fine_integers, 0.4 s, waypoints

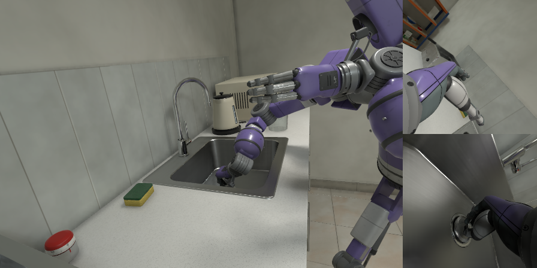R 428 -448 27, -25 -31 -92, 46 -87 16, 13, tips 15 33 124, 24 60 125, 7 62 126, -10 43 55. L 469 -39 514, 46 -88 -9, -89 -46 -5, 96, tips 15 12 123, 21 -106 124, 4 -106 125, -13 -107 122. Camera 771 390 573, -28 -91 -29, -93 33 -14
42808,-44761,2730,27833,6481,-4674,1270,1522,3314,12437,2380,5979,12537,658,6190,12572,-994,4291,5520,46946,-3941,51410,16220,-10415,15325,9600,1504,1196,12309,2112,-10564,12425,394,-10617,12530,-1257,-10692,12154

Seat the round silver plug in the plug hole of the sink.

42779,-44767,1373,27834,6491,-4660,4,1682,5365,11656,2165,4949,12128,614,5165,12029,-996,4294,5513,46943,-3938,51408,16211,-10421,15318,9600,1504,1196,12309,2112,-10563,12424,394,-10617,12530,-1257,-10691,12154
